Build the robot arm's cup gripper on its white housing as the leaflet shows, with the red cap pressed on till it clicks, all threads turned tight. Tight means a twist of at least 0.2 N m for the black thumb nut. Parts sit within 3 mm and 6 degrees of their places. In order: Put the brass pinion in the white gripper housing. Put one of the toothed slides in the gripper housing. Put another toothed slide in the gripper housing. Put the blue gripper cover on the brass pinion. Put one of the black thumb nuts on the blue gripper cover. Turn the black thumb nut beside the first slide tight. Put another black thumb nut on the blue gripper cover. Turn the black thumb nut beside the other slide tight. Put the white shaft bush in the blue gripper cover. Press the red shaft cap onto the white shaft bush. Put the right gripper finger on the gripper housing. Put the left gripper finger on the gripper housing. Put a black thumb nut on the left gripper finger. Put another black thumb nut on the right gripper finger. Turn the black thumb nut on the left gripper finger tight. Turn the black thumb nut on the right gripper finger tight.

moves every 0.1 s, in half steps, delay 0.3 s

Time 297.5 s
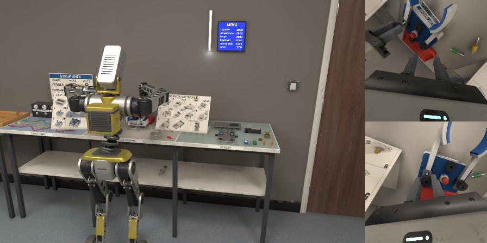C517 R424657806500600500406500466025e466609748 L388644794531575559413548485039e299602757

R500508500
R500510500
R500510500
R500508500
R500506500
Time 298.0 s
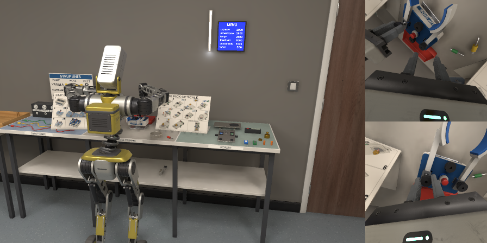C517 R423658806500600500406500467025e466609748 L388644794531575559413548485039e299602757

hold
hold
hold
R502502499
R502504499
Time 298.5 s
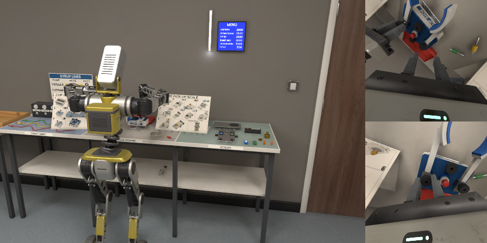C517 R423660806500600500406500467025e466610748 L388644794531575559413548485039e299602757

R502506499
hold
R500502500
R500502500
hold
hold
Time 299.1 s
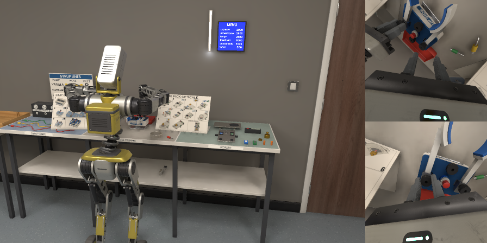C517 R424661806500600500406500467025e466611748 L388644794531575559413548485039e299602757

R500502500500544500500
R500502500500590500500
R501502502500608500500
R501502502500608500500
R503502501502608499500
R503502501502608499500
R503502501502608499500
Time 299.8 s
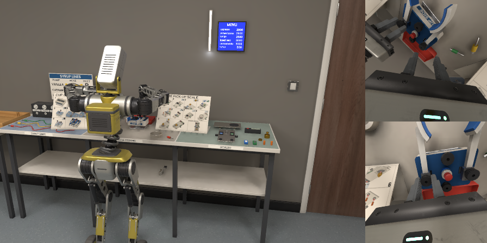C517 R423661806500600499402500518025e466611748 L388644794531575559413548485039e299602757

R503502501502610499500
R504502500502610499500
R504502500500608500500
R504502500500608500500
R504502498499610498500
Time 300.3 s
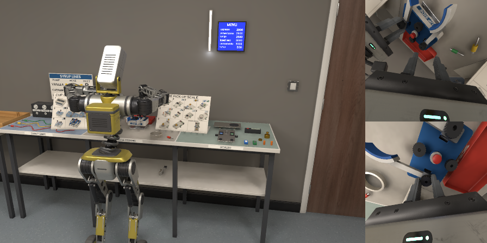C517 R423661806500600500463500593025e466611748 L388644794531575559413548485039e299602757

R504502498499610498500
R504502498499608498500
R504502498499608498500
R504502498499608498500
R503502496499608498500
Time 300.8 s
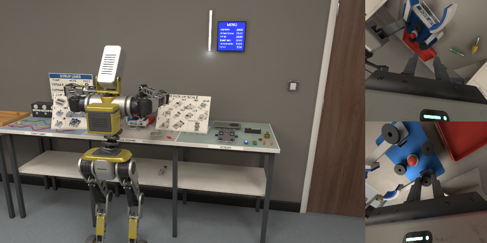C517 R423661806500600500559500581025e466612748 L388644794531575559413548485039e299602757

R503502496499610498500
R503502496500610500500
R503502496500608500500
R501502497499608498500
R501502497497608499500
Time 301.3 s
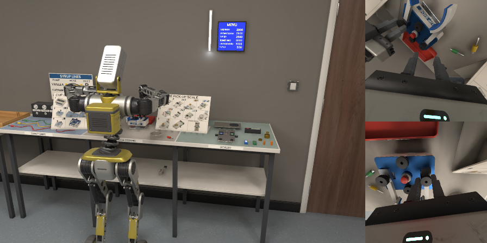C517 R423661806500600501600500493025e466612748 L388644794531575559413548485039e299602757

R501502497498608501500
R501502497500608500500
R499500498500608500500
R499500498500610500500
R500500500500610500500
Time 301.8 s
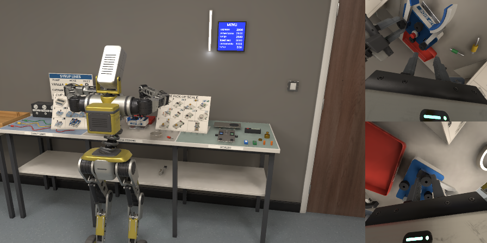C517 R424661806500600500547500412025e466613748 L388644794531575559413548485039e299602757

R500500500500600500511
R500500500500562500500
R500500500500524500500
hold
R500500500500492500500
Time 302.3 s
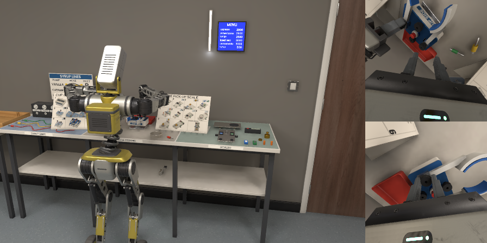C517 R424661806500600500452500412036e466614748 L388644794531575559413548485039e299602757

R500500500500454500500
R500500500500414500500
R500500500500394500500
R500500500500390500500
R500500500500390500500
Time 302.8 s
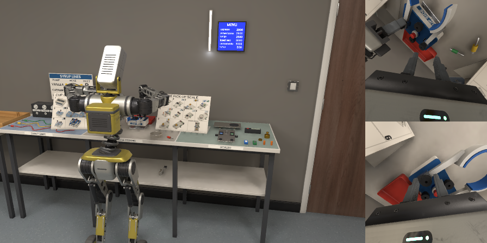C517 R424661806500600500455500411036e466614748 L388644794531575559413548485039e299602757

R500500500499390498500
R500500500499390498500
R500500500500390500500
R501500502500390500500
R501500502500390500500
